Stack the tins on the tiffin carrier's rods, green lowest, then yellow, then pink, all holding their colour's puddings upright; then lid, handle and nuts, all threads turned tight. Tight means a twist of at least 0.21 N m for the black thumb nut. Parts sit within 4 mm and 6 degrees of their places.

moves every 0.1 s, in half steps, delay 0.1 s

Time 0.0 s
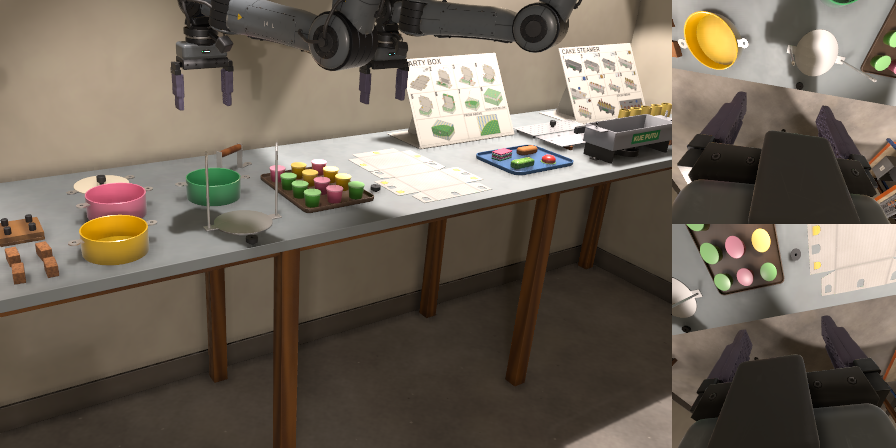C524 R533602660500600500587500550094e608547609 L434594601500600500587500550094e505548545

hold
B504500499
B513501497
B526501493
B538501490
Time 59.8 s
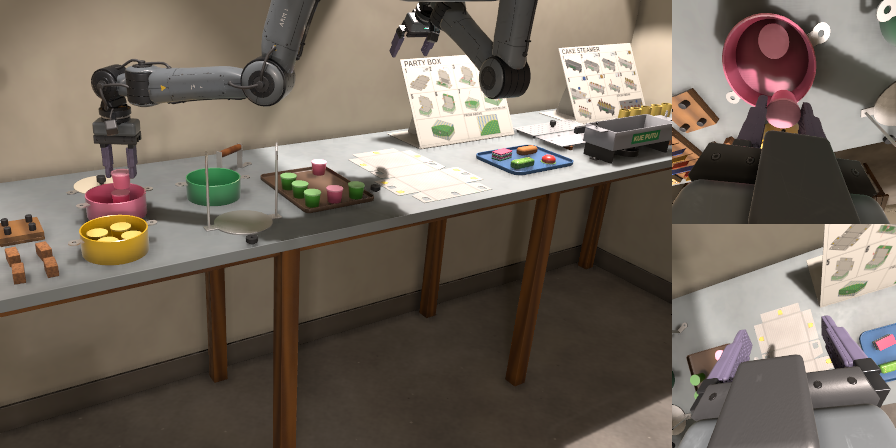C524 R557587748477583552592500540094e603581645 L379643619501600500600499499043e466578599

L485512493
hold
L500500500
hold
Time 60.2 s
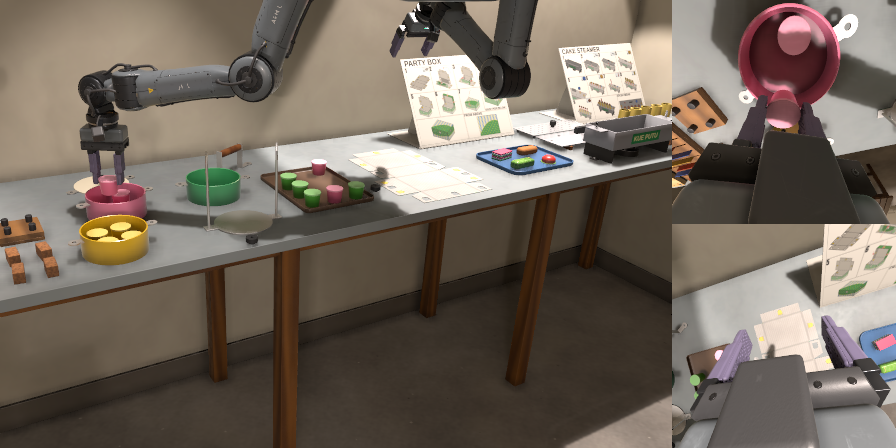C524 R557587748478583552592500540094e603581645 L374646617500600500600500499043e462576599

L500502500
L500518502
L500538504
L499558506e487496509
L500568504e483494511
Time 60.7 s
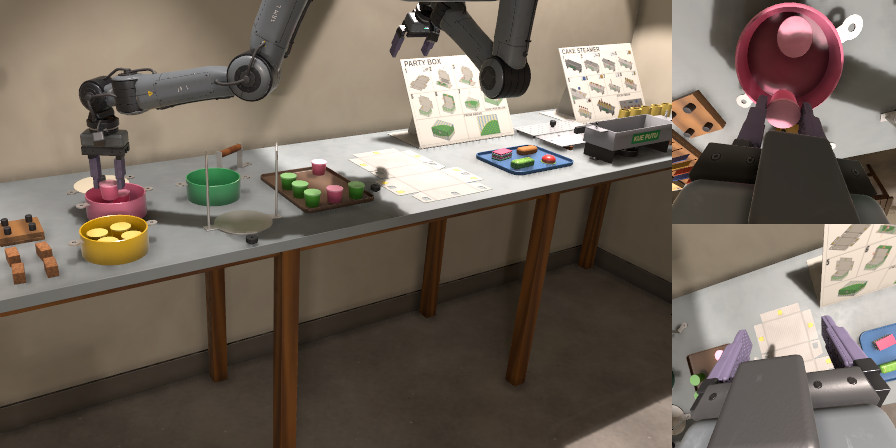C524 R557587748478583552592500540094e603581645 L374650618500600500600500499043e460576599

L502554502e483492507
L500534500500500502510
L498516500500500502504
hold
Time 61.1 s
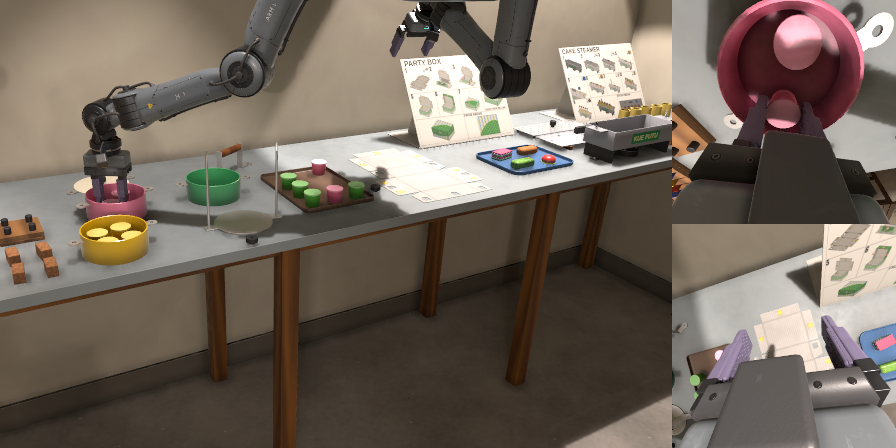C524 R557587748478583552592500540094e603581645 L374662618500600500600500499043e457574601

hold
L502500500
hold
hold
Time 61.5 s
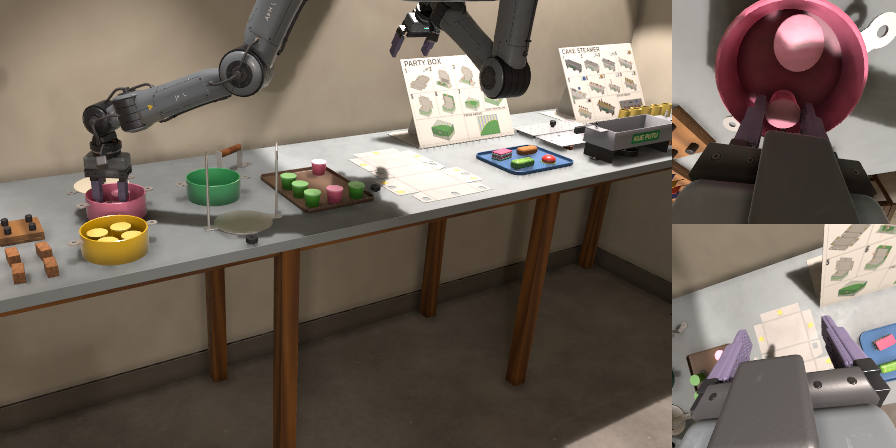C524 R557588748478583552592500540094e603581645 L374662618500600500600500499047e457574601

hold
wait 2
L500474500
L506446503500500500511
L531430515
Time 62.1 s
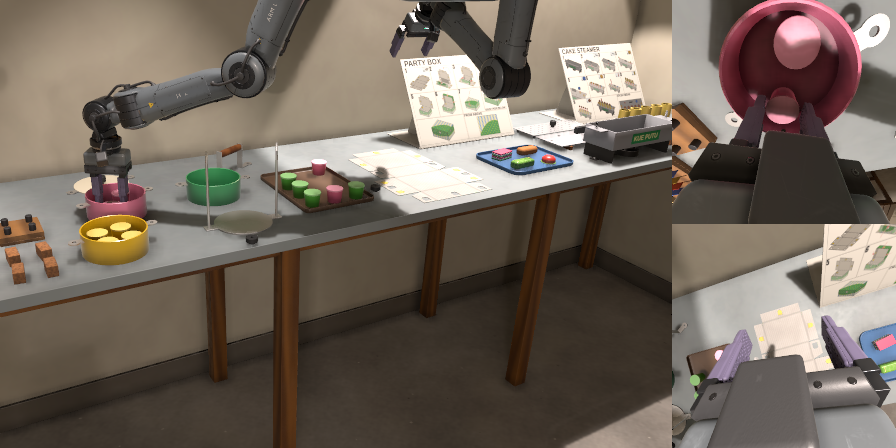C524 R557587748478583552592500540094e603581645 L374658618500600500600500500047e458575601

L564430530500502498500
L597452543500508498500
L616476553500512500500
L623490555500516500500
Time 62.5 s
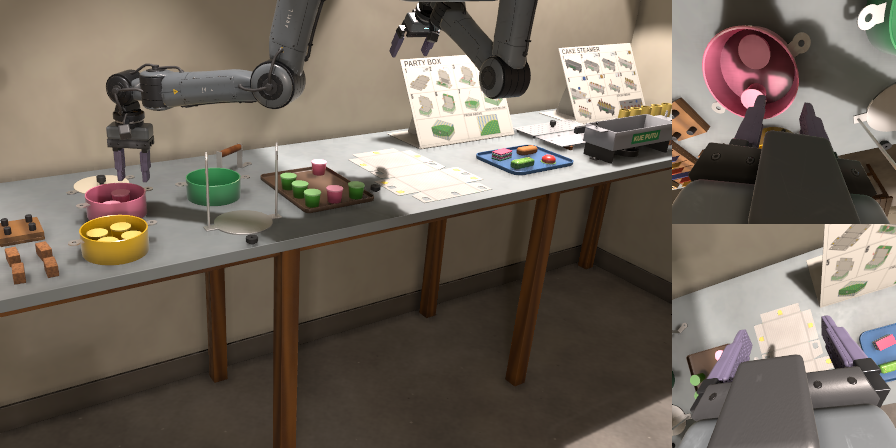C524 R557587748478583552592500540094e603581645 L390646626499600500600501496047e473579599

L623496555500520498500
L623498555500522498500
L625500556500524498500
L625502556500526498500
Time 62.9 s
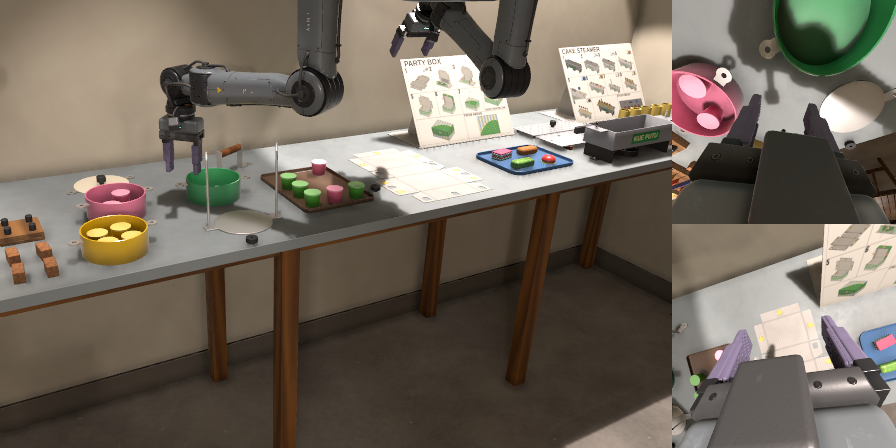C524 R557587748478583551592500540094e603581645 L417644638499600500598501481058e493581592

L624504553500526498500
L626504552500526500500
L626504550500526500500
L626504546502526498500
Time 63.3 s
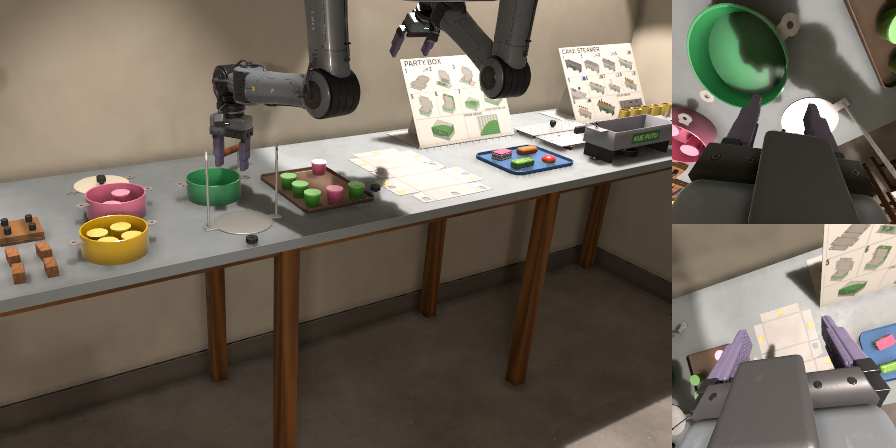C524 R557587748478583551592500540094e603581645 L445645650499600499592500462058e500579581

L629502542502526498500
L631502536500526498500
L632504526500524498500
L633504512500524498500
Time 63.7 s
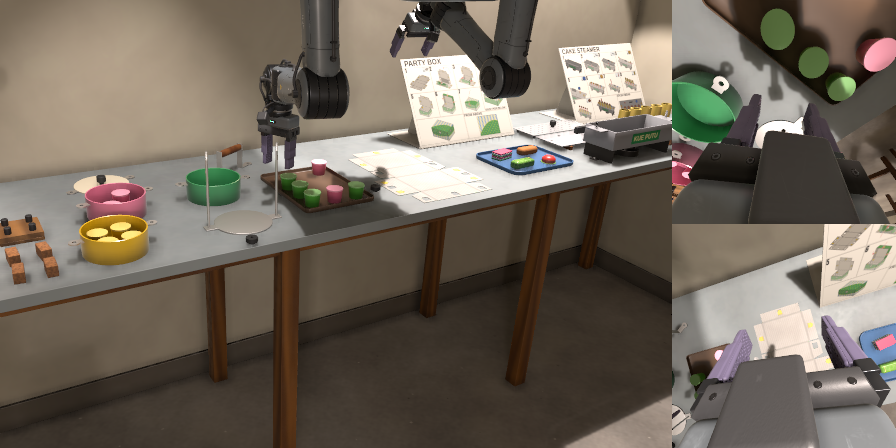C524 R557588748478583551592500540094e603581645 L473645659499600500583500445058e496578572

L631506498500524498500
L613512490500520500500
L591520490500514500500
L559528493500510498500
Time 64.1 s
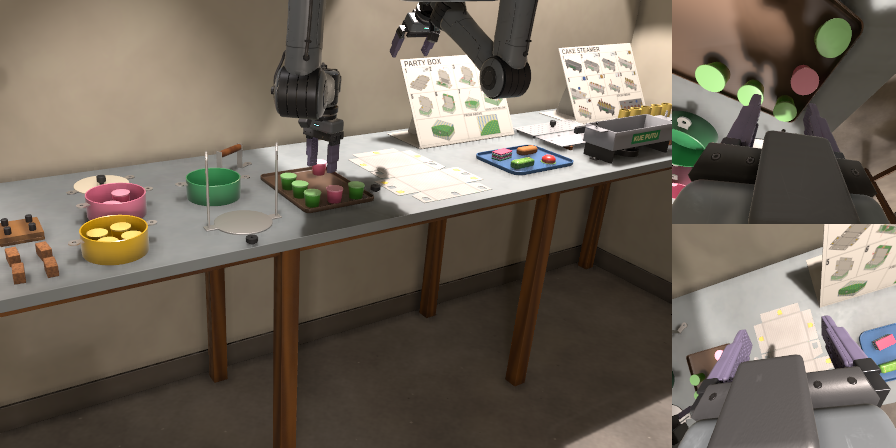C524 R557588748478583552592500540094e603581645 L500647658499600500573500432058e486577570

L533530495500506498500
L514520497500504498500
hold
hold
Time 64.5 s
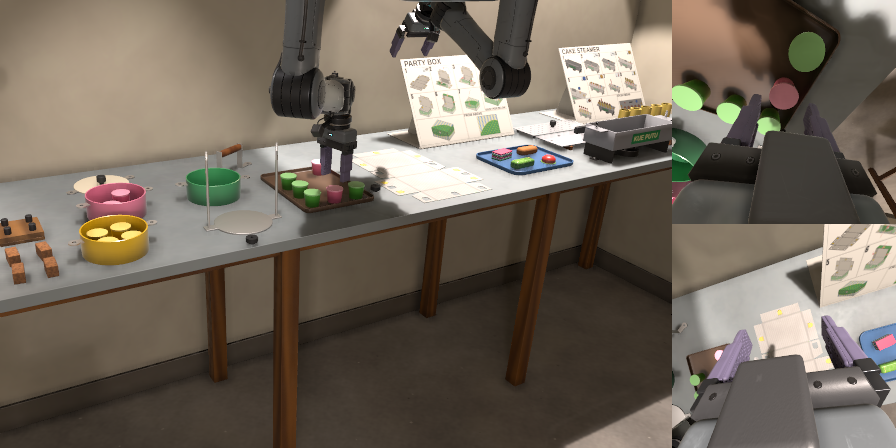C524 R557587748478583552592500540094e603581645 L506652657500600500570500429058e485578572

hold
L500512500
L500524498e508502503
L500534498e512502505
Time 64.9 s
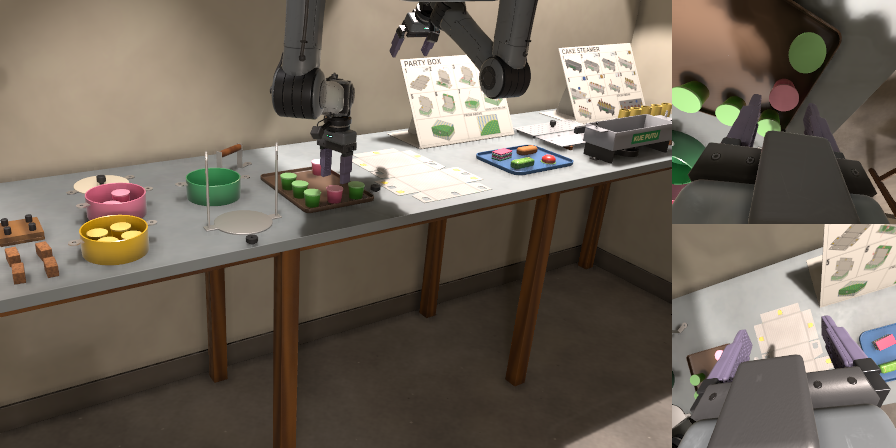C524 R557587748478583552592500540094e603581645 L506654657500600500570500429058e485578572

L500540500e511502507
L500532502e507502509
L500520500e504502504
L498510500e500502502
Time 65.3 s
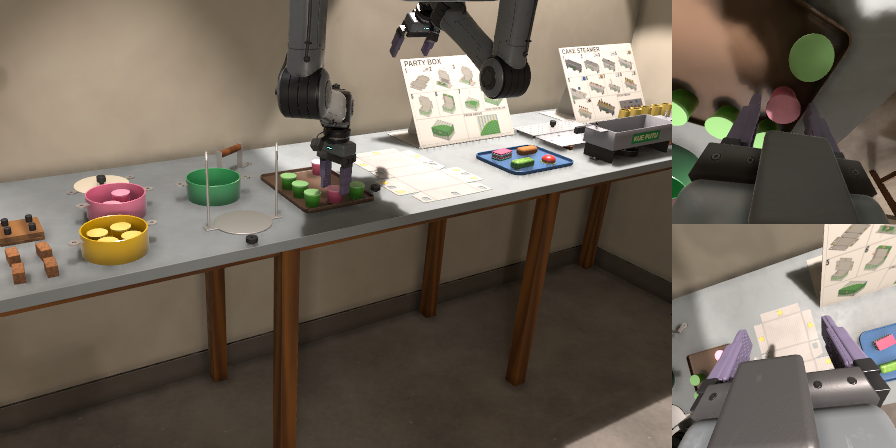C524 R557587748478583552592500540094e603581645 L506661657500600500570500429058e488578573

hold
hold
L500500500500500500482
hold
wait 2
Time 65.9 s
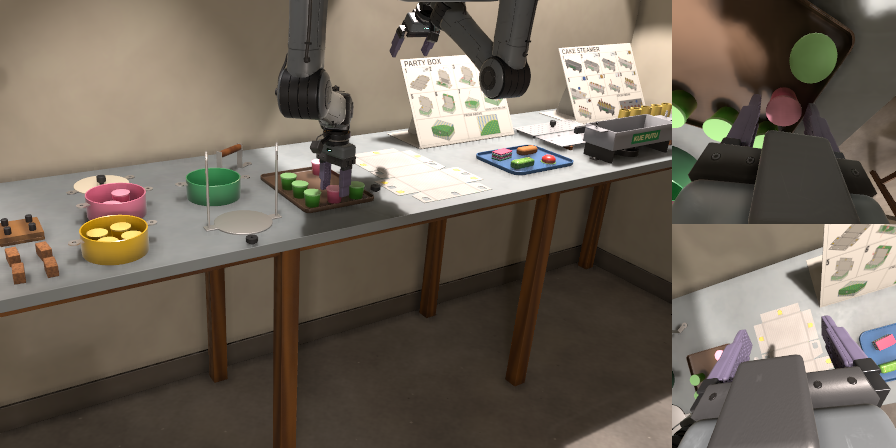C524 R557587748478583552592500540094e603581645 L506662657500600500570500429058e488579574

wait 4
L500500500500500500496
hold
hold
hold
L500472500
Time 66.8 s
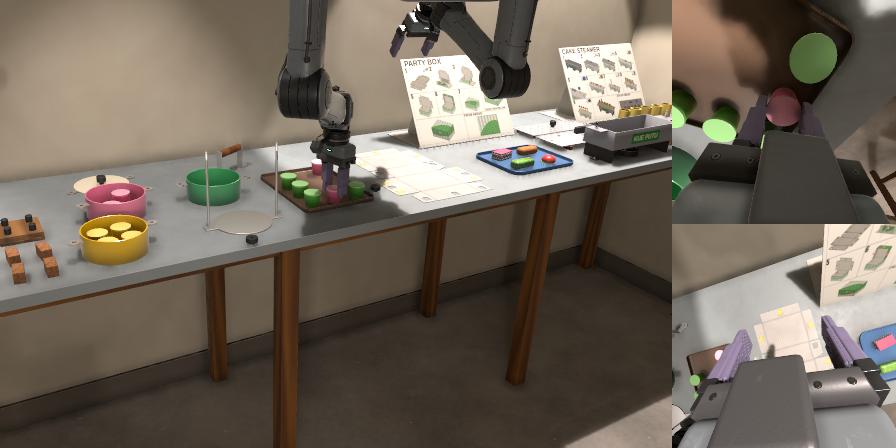C524 R557587748478583552592500540094e603581645 L506662657500600500570500429043e488579574

L494444501
L459438506
L420444515500502500500
L390464520500506500500
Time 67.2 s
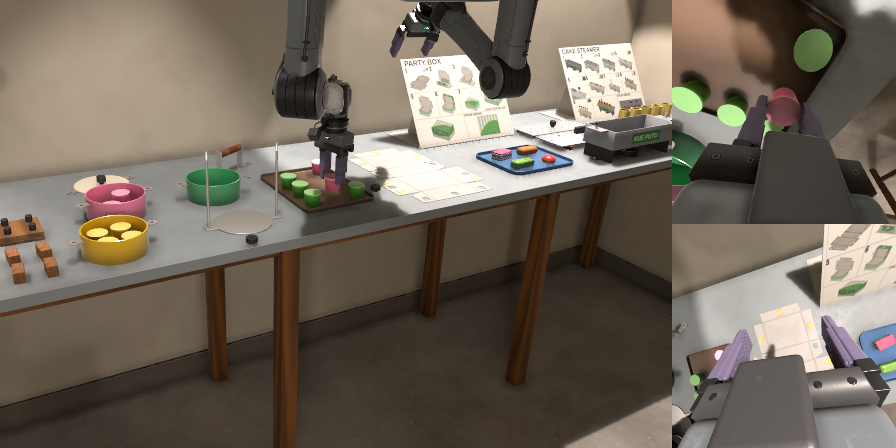C524 R557587748478583551592500540094e603581645 L502653658500600500570500429043e487578571

L374484521500512502500
L367494508500516502500
L362496493500520502500
L365496480500522500500
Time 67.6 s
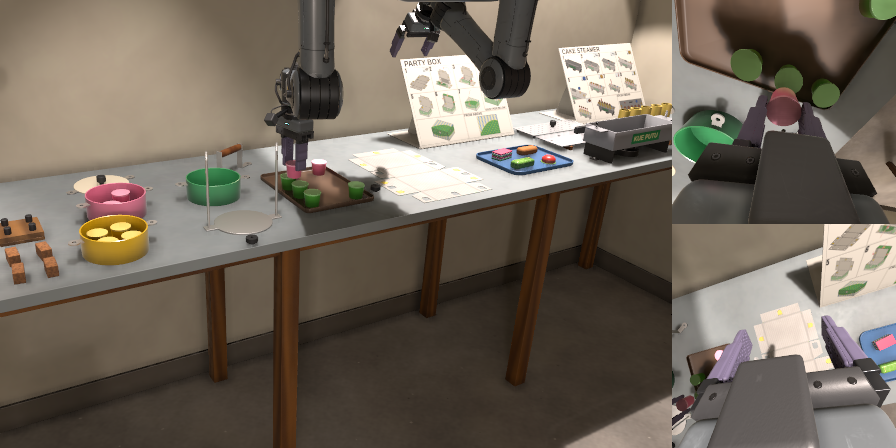C524 R557587748477583552592500540094e603581645 L476647661500600500564500423043e494579574

L366496474500524500500
L366496470500526502500
L367494466500526502500
L369494460500524502500
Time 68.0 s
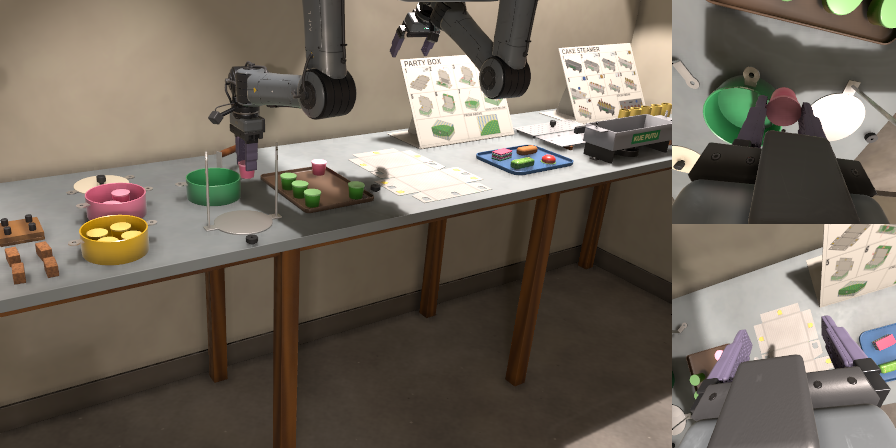C524 R557587748478583552592500540094e603581645 L446647655501600500549500413043e498580583

L371494458500524502500
L369494456500524502500
L369494456500524500500
L369494456500526500500
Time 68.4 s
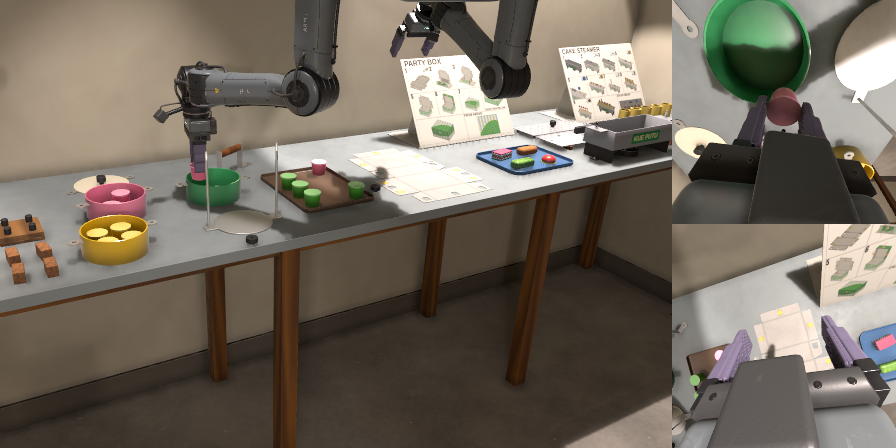C524 R557587748478583552592500540094e603581645 L417646646500600500531500405043e488581594

L371494456500526502500e408486518
L372496454500524502500e401478507
L376498455500522502500e392468498
L387496460500518502500e396462493
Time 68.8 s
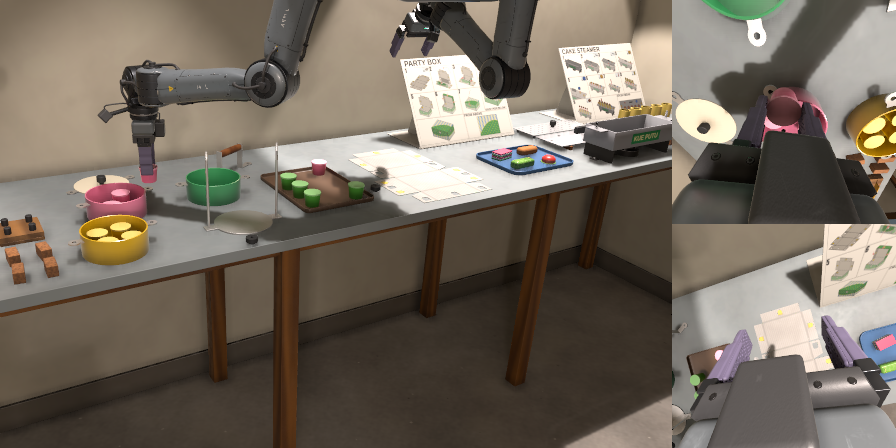C524 R557587748478583552592500540094e603581645 L389645636501600500512500401043e467578599

L405498465500514502500e410460492
L432504476500510500500e432466494
L455506484500506500500
L479504492
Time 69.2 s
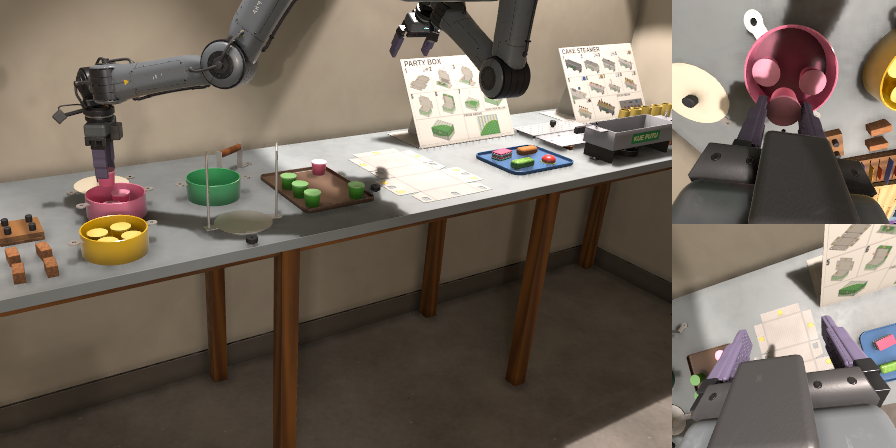C524 R557588748477583551592500540094e603581645 L368645628501600500501500400043e447569598

hold
hold
hold
hold
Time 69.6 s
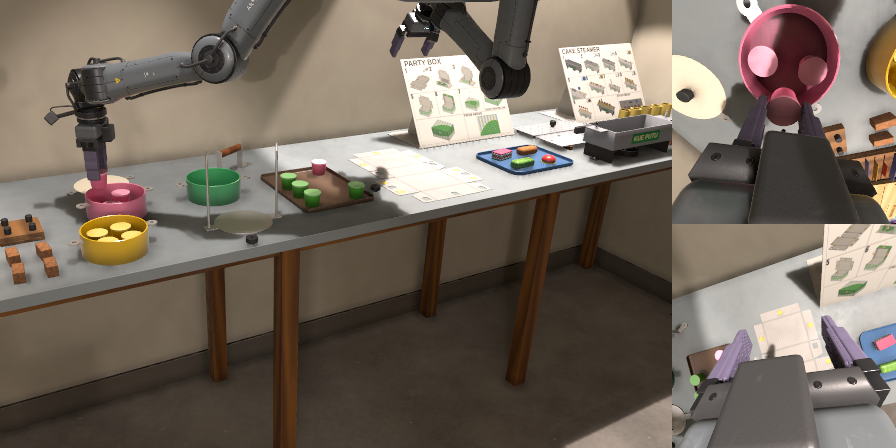C524 R557587748478583552592500540094e603581645 L365646627500600500500500400043e444568597

L498518502
L498540502
L500558500
L500566500
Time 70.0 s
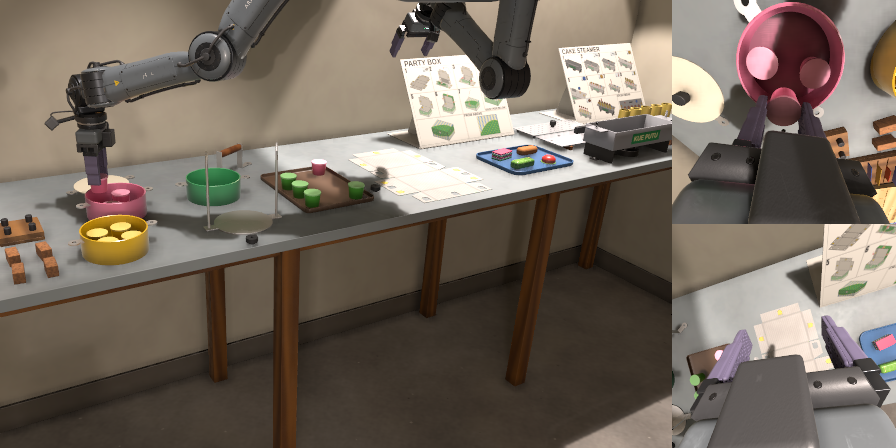C524 R557587748478583552592500540094e603581645 L365650627501600500500500400043e442566597

L500554500
L498534498500500502510
L498516498500500502504
L500504500
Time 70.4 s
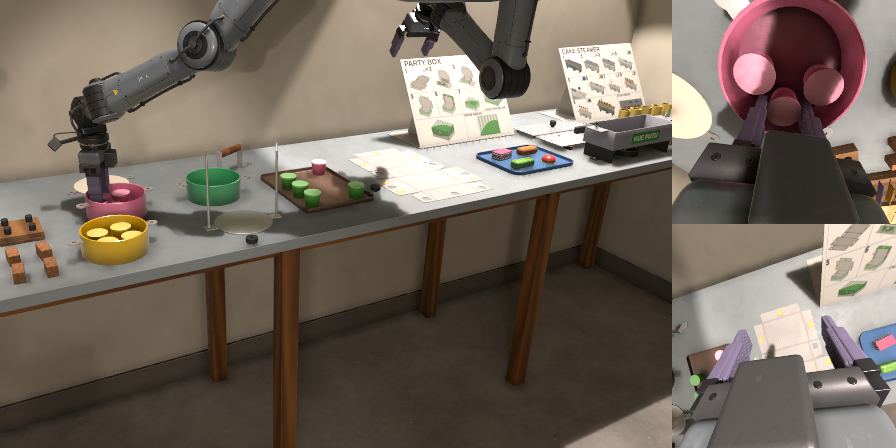C524 R557587748478583552592500540094e603581645 L365662627500600500500500400043e437562600

hold
hold
hold
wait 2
L500474500
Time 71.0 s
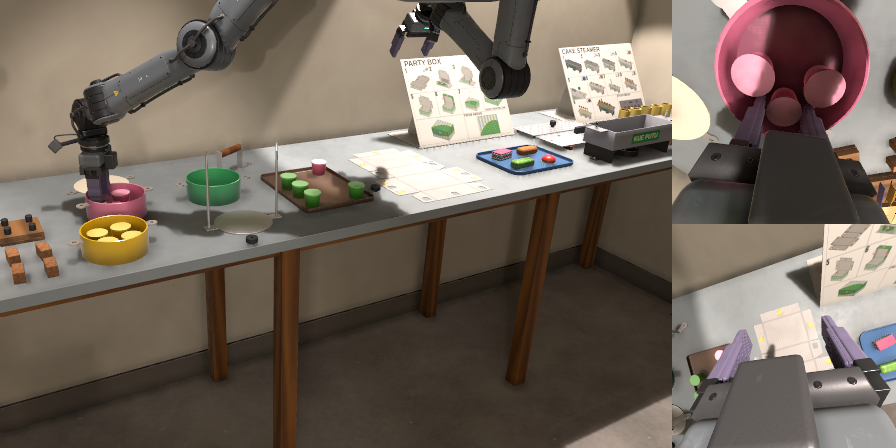C524 R557587748478583552592500540094e603581645 L365662627500600500500500400047e437562600

L506448505500500500511
L530434519e559540489
L563436538e582550505
L591456555e593548514
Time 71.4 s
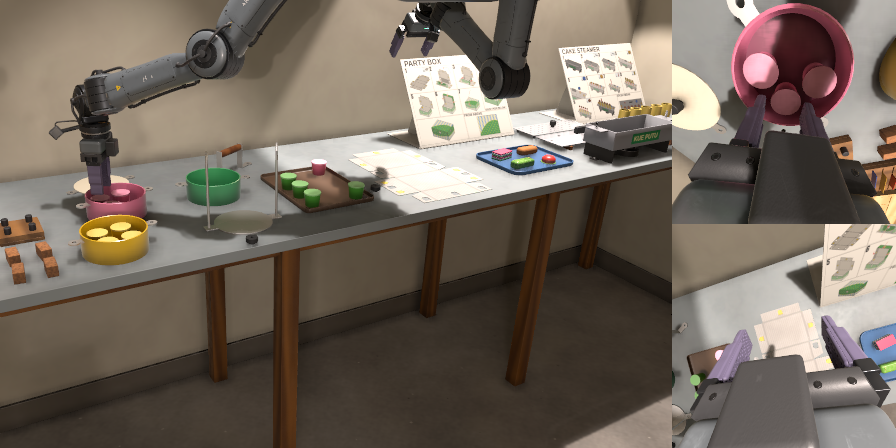C524 R557588748477583551592500540094e603581645 L367652629499600500500500400047e444568597

L607476564e595542519
L612488568
L614492571
L614496573
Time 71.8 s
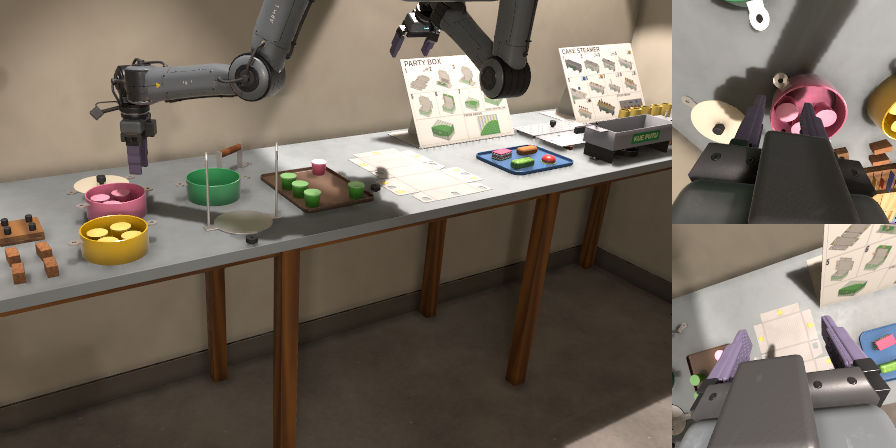C524 R557588748478583551592500540094e603581645 L389645642499600500500500400047e465577600

L614500573
L614500571
L612500568
L612502568
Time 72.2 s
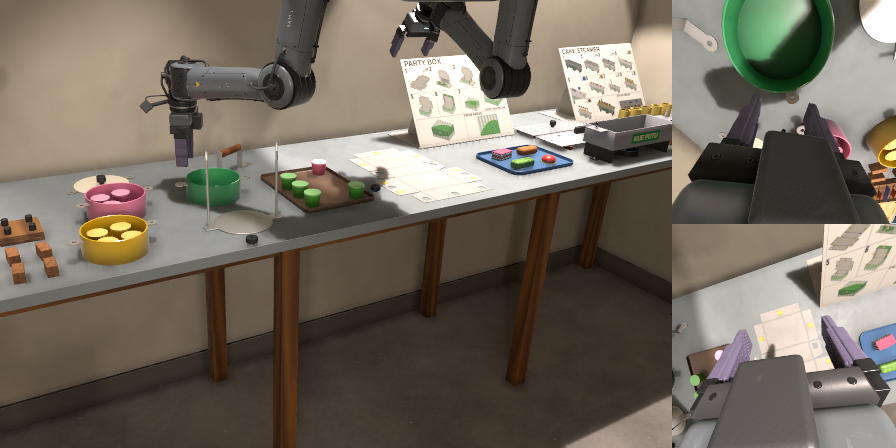C524 R557587748478583552592500540094e603581645 L414645658499600500500500400058e479580600

L612502570
L610502570
L612502570
L612504568
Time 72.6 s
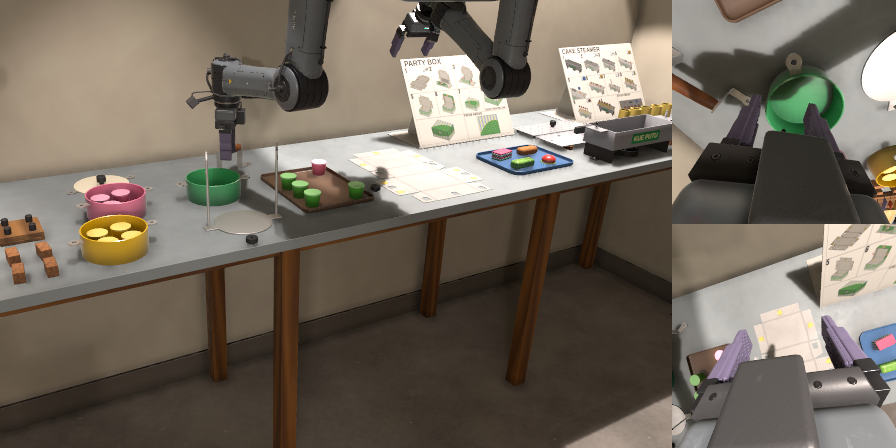C524 R557587748478583552592500540094e603581645 L439645674499600500500500400058e485581599

L612506568
L610506568
L610506570
L610508570
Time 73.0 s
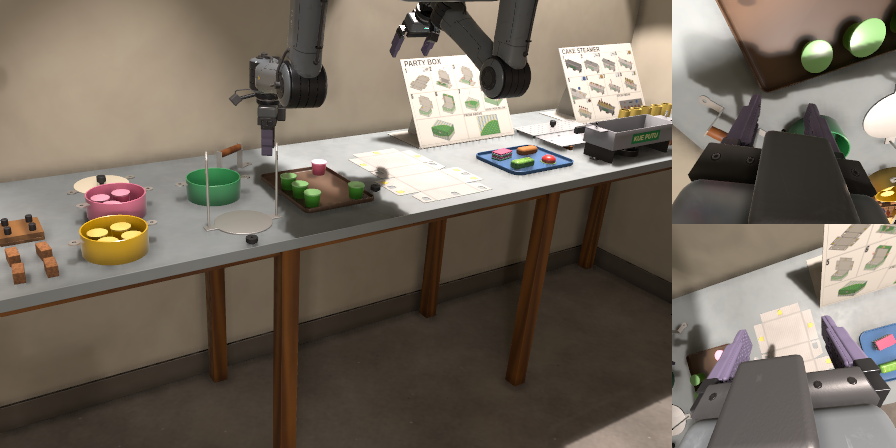C524 R557587748478583552592500540094e603581645 L463646689499600500500500400058e485581603

L608510566
L595514557
L578516547
L553518533e517490536
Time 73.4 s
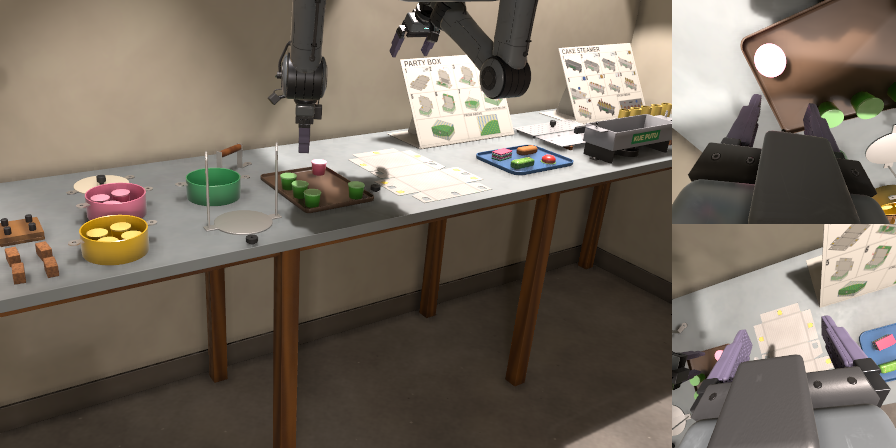C524 R557587748478583552592500540094e603581645 L487649704499600500500500400058e486578615

L532518521
L517512510
hold
hold
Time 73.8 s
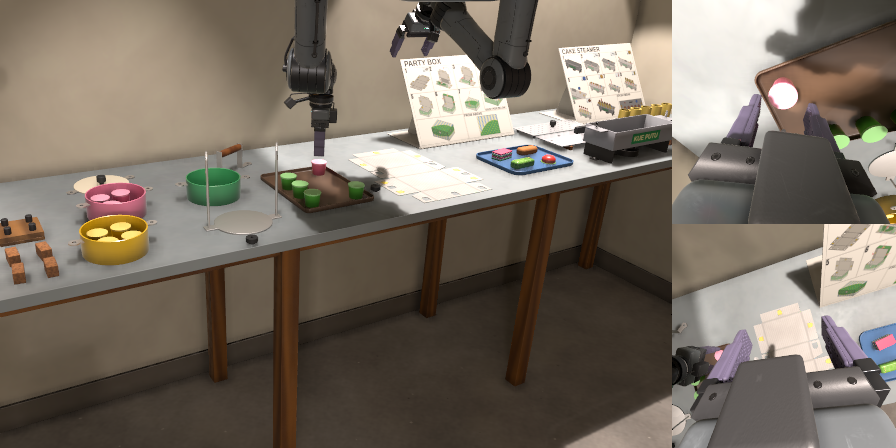C524 R557587748478583552592500540094e603581645 L495652709500600500500500400058e489577621

hold
hold
hold
L500512500
L500524500
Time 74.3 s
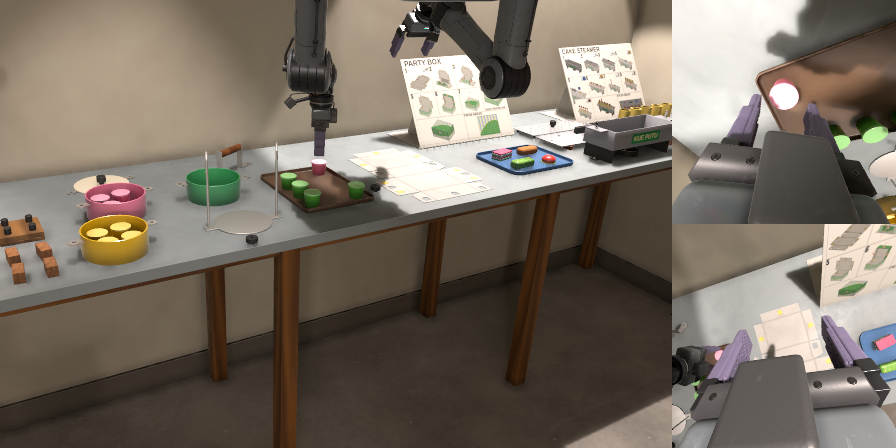C524 R557587748478583552592500540094e603581645 L495652709500600500500500400058e489577621

L500534500
L500540500
L500534500
L500520500
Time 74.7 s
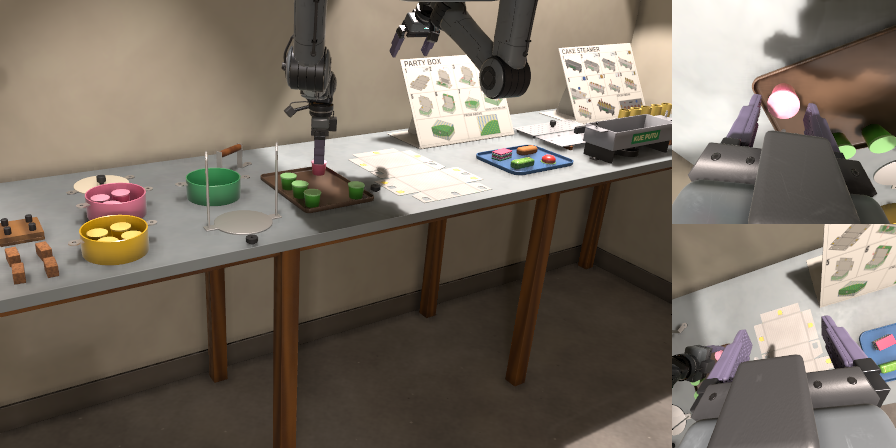C524 R557587748478583552592500540094e603581645 L495659709500600500500500400058e488576624

L500510500
hold
hold
L500500500500500500482
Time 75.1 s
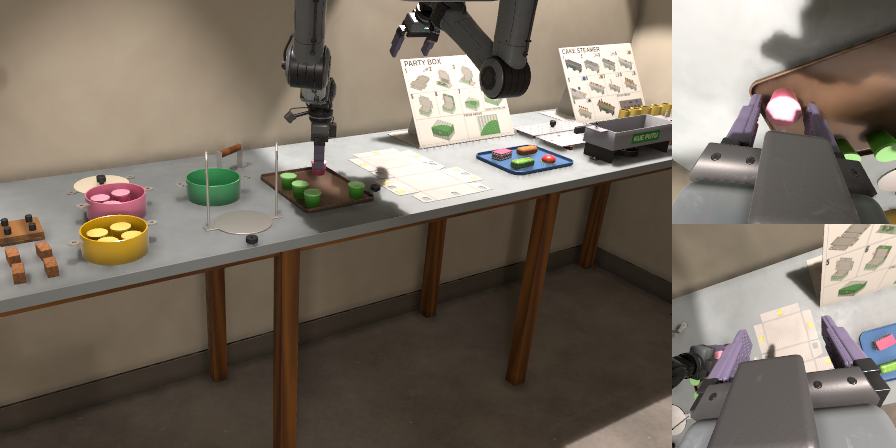C524 R557587748478583552592500540094e603581645 L495662709500600500500500400058e488575625

hold
hold
hold
hold
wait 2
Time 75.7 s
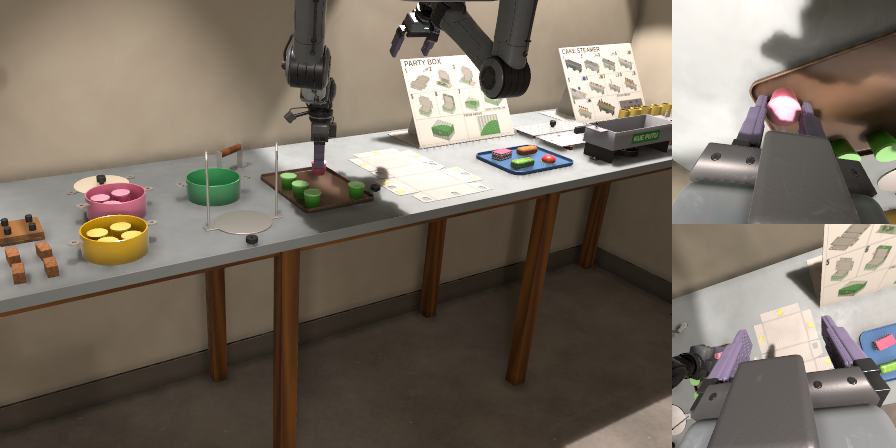C524 R557587748478583552592500540094e603581645 L495662709500600500500500400044e488575625

hold
L500500500500500500496
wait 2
L500474500
L496448496
L470442477
L440448456
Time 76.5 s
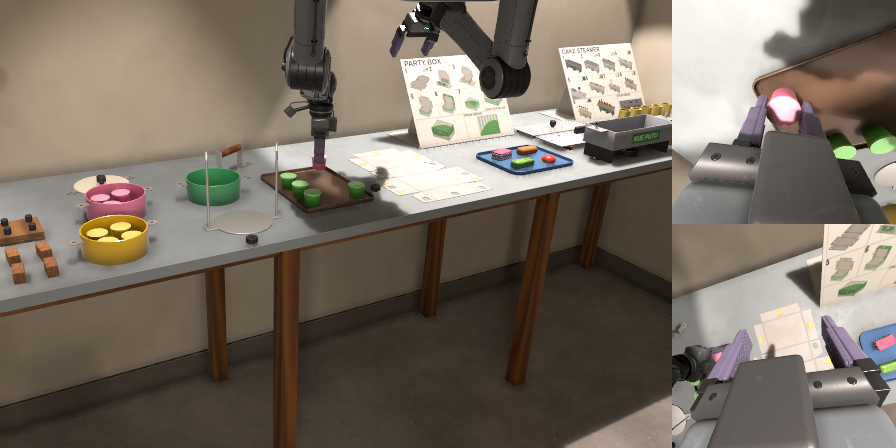C524 R557587748478583552592500540094e603581645 L495657709500600500500500400043e488576622

L415466438
L400482429
L394490424
L392492424
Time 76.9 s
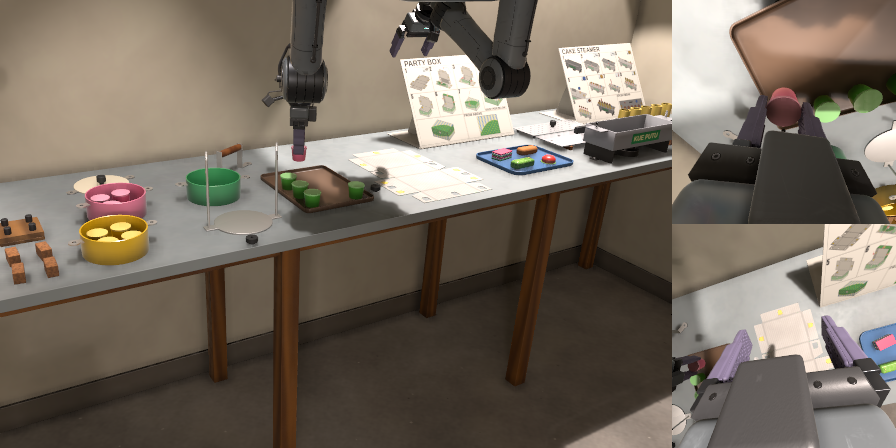C524 R557587748477583551592500540094e603581645 L478648696500600500500500400043e486580608

L394494424
L395494422
L394496424
L394496424
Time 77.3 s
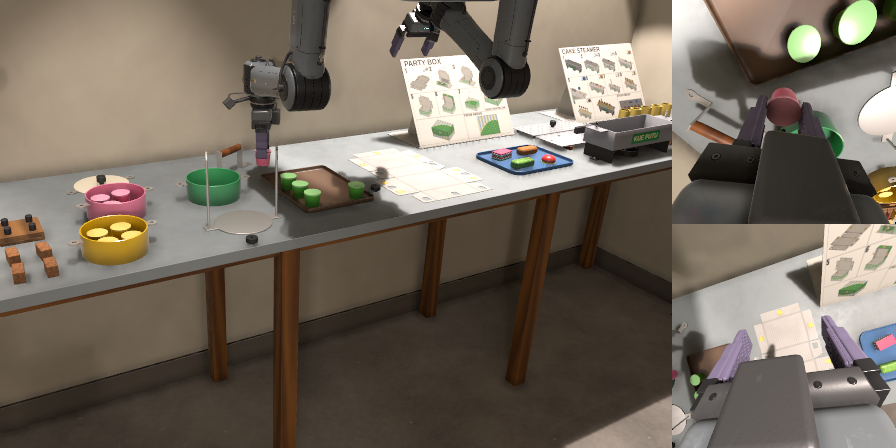C524 R557587748477583551592500540094e603581645 L455647679500600500500500400043e487581597

L396494424
L396494426
L394496426
L394496424e483500509
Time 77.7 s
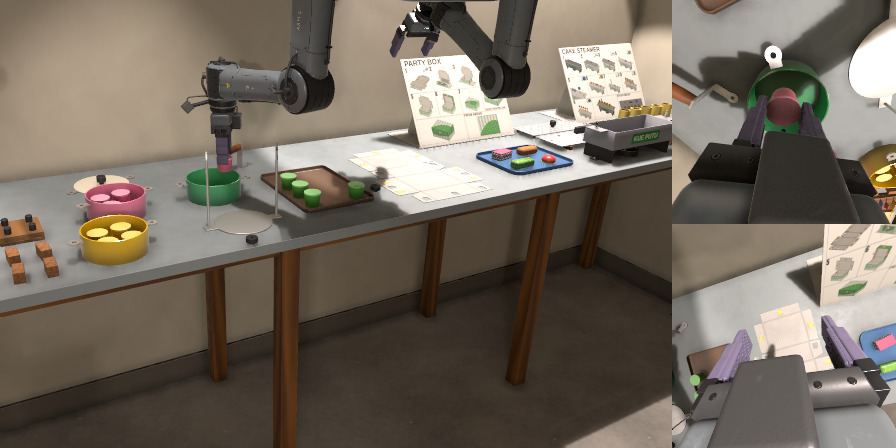C524 R557587748477583551592500540094e603581645 L431646662500600500500500400043e487581595

L395496422
L396496424
L396496426
L398496428
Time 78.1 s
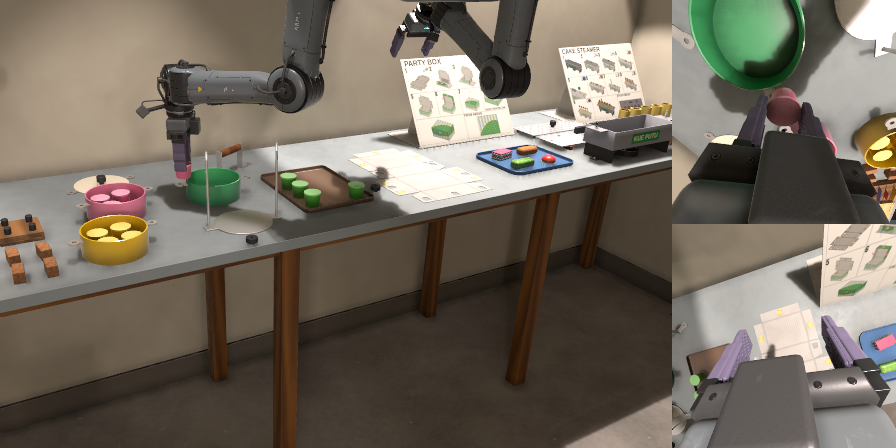C524 R557587748478583552592500540094e603581645 L408645645500600500500500400043e481581598

L411498436
L426500447
L447504461
L464504475
